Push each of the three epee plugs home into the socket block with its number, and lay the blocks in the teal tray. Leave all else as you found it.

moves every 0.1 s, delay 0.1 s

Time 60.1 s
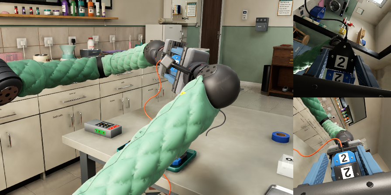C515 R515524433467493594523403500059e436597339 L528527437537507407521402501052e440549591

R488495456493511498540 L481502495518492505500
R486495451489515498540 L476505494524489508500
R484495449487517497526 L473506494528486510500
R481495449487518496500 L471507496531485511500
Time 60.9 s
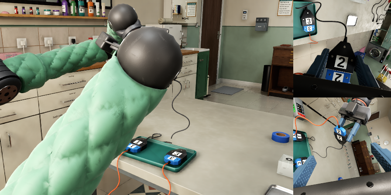C515 R502522395510522597521404520110e417594293 L508534434552571453551430450052e453521579

R494510492498502499500 L487530506533485512500
R497504498 L494532509532485513500
L497533510533485513500e530452438
R498498500 L499532510533486513500e532462433
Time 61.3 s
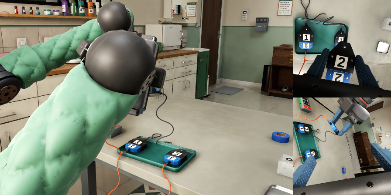C515 R499526389516526595521405523110e411595286 L503547437544590504573468439052e464495559

L502537508525489510500e529480445
L505546505512495505500e523503469
R498498501 L507550505e518515485
L507548504500500501500e517519489
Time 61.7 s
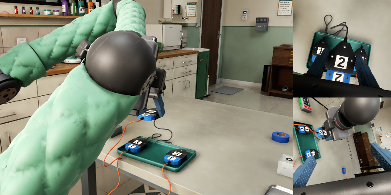C515 R499526389516526595521405523110e411594286 L505564440528586542584499446052e474486539

L505538502e515517490
R498499498 L503529501e512514491
L501516500
hold
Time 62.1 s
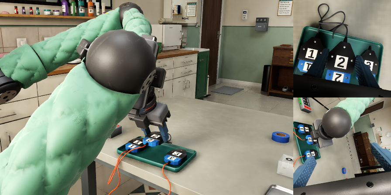C515 R499526389516526595521405523110e411595286 L508582441527586542584500446052e479492536

L499499500
hold
hold
hold
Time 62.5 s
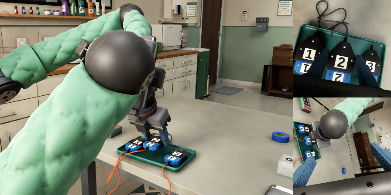C515 R499526389516526595521405523110e411595286 L508584441528587542584500446052e479493536

hold
L500498499
hold
hold
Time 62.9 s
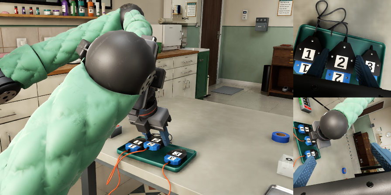C515 R499526389516526595521405523110e411595286 L508584441528587542584500446052e479493536

L498497499
L497491497
L496487496
R498498500 L498499499
L500514502
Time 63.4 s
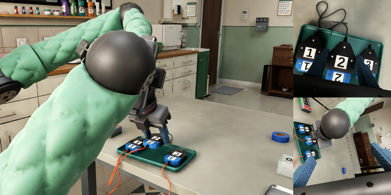C515 R499526389516526595521405523110e411595286 L508581440528586542584500446052e479491536

L501520503
L500518502e509511494
L499510500e507509495
L499504500500500499510
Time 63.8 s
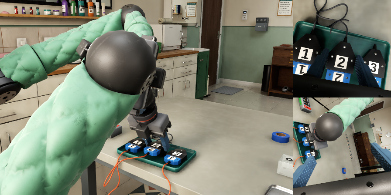C515 R499526390516526595521405523110e411594286 L508589441527586542584500446052e481494535

L498500500500500499505
hold
hold
hold
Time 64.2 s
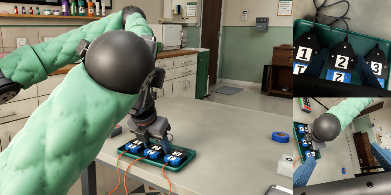C515 R499526389516526595521405523110e411595286 L508590441528586542584499446057e481495535

hold
L499497500
L499487500
L498476501
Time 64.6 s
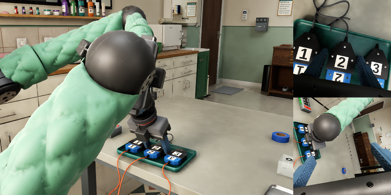C515 R499526390516526595521405523110e411595286 L508590441528586542584499446057e481495535

L498464503498502497500e490494512
L498456506496504494540e485497522
L497451510494506491540e479500532
L497450514493508489540e475506538
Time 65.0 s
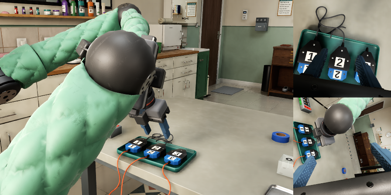C515 R499526389516526595521405523110e411594286 L508576443533586538582494443062e476492542

L496454518494508489526e474513540
L495464518495506490500e478517536
L495482515497504494500e487518524
L496497511499502497500
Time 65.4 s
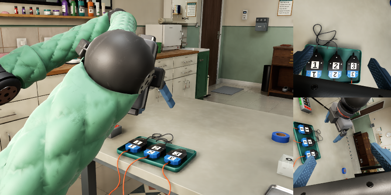C515 R499526390516526595521405523110e411595286 L507558450550583525573475436110e464497561

L497502505
R499499499
R498498499
hold
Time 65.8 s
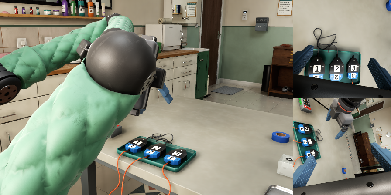C515 R499526389516526595521405523110e411595286 L506558453552582523571473435110e462501565

L499499500
L499499500
L499499500
L499499501
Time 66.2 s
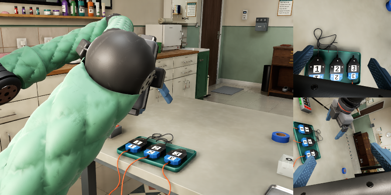C515 R499526390516526595521405523110e411595286 L506558453552582523571473435110e461501565

hold
hold
hold
hold
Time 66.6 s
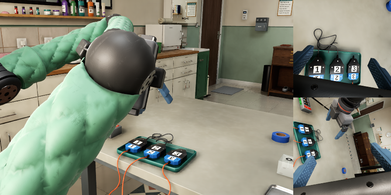C515 R499526389516526595521405523110e411595286 L506558454552582523571473435110e461502565

hold
hold
hold
hold
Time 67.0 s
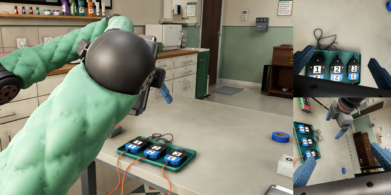C515 R499526389516526595521405523110e411595286 L506558454552582523571473435110e461502565

hold
hold
hold
hold
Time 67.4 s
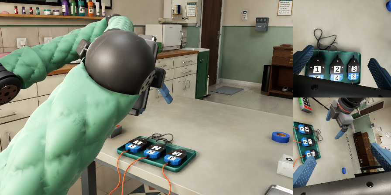C515 R499526389516526595521405523110e411595286 L506558454552582523571473435110e461502565

done
